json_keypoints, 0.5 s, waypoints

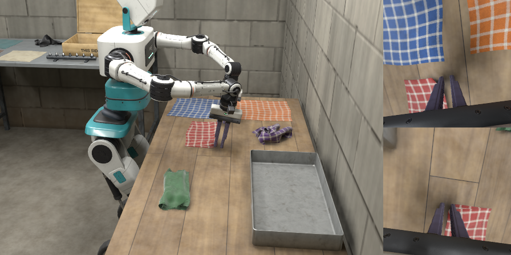R 490 -291 19, -18 -1 -98, -98 -1 18, 16. L 486 -34 19, -18 0 -98, 98 1 -18, 16. Base. Camera 582 -2033 876, -11 91 -41, 99 12 0
{"right": {"points": [511.3, -290.5, 136.7, 507.8, -291.1, 15.4, 472.0, -291.6, 21.8]}, "left": {"points": [507.3, -34.3, 137.3, 503.7, -34.1, 16.0, 468.0, -34.6, 22.4]}, "base": [0.0, 0.0, 0.000]}

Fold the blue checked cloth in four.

{"right": {"points": [506.8, -291.5, 151.2, 516.5, -290.8, 28.5, 462.7, -291.6, 36.3]}, "left": {"points": [503.3, -33.9, 151.1, 512.6, -33.6, 28.4, 458.9, -34.4, 36.4]}, "base": [-0.1, 0.0, 0.000]}
